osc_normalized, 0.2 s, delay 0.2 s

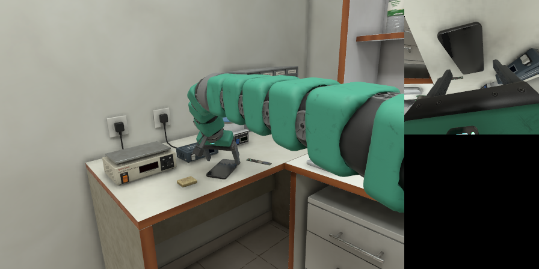R 825 329 42, 50 -14 -86, 27 96 0, 95. Camera -53 229 380, 95 18 -27, 17 -98 -6

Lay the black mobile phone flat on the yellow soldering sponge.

[0.003, 0.002, -0.005, 0.000, 0.000, 0.000, -0.72]
